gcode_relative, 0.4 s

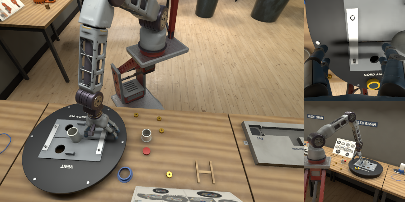R 484 -471 97, 1 -1 -100, -57 -82 0, 126, tips 18 -70 147, 18 72 147, -18 73 147, -18 -73 147. Base. Camera 968 -509 836, -55 36 -75, 52 85 3

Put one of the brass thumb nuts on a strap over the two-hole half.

G91 G1 X-0.7 Y1.8 Z12.8 A0.0 B0.0 C0.5 S115.2
M100 (thumb) 0.0 12.3 0.1
M100 (index) 0.0 -8.5 0.0
M100 (middle) 0.0 -9.5 0.0
M100 (ring) 0.0 7.9 -0.3
